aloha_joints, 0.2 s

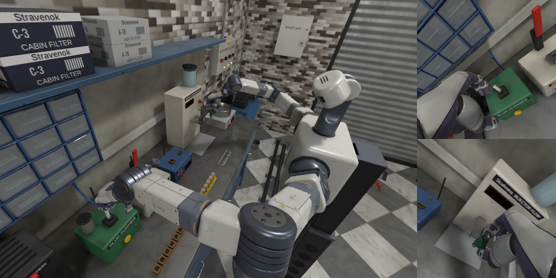R joints 94 56 -76 104 -113 79 -132, 602 -261 324, 4 0 -100, 100 0 4, 14, tips 15 27 124, 15 68 125, 6 45 63, -10 43 56, -22 42 51. L joints -37 117 28 85 104 -41 12, 611 484 288, 5 0 -100, -100 0 -5, 51, tips 15 -14 125, 24 -80 125, 6 -80 125, -10 -40 66, -22 -39 60. Torso joints 786. Camera 218 728 848, 30 -76 -57, -91 -41 7
[-0.652, 2.035, 0.496, 1.489, 1.814, -0.722, 0.213, 0.53, 0.015, -0.014, 0.125, 0.024, -0.080, 0.125, 0.006, -0.080, 0.125, -0.010, -0.040, 0.066, -0.022, -0.039, 0.060, 1.639, 0.979, -1.332, 1.820, -1.966, 1.383, -2.304, 0.15, 0.015, 0.027, 0.124, 0.015, 0.068, 0.125, 0.006, 0.045, 0.063, -0.010, 0.043, 0.056, -0.022, 0.042, 0.051, 0.786]

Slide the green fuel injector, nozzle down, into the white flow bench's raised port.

[-0.652, 2.034, 0.496, 1.489, 1.816, -0.722, 0.212, 0.53, 0.015, -0.014, 0.125, 0.024, -0.080, 0.125, 0.006, -0.080, 0.125, -0.010, -0.040, 0.065, -0.021, -0.039, 0.060, 1.624, 0.923, -1.332, 1.609, -1.964, 1.310, -2.450, 0.00, 0.017, 0.043, 0.119, 0.017, 0.053, 0.121, 0.006, 0.045, 0.063, -0.010, 0.043, 0.056, -0.021, 0.042, 0.051, 0.786]
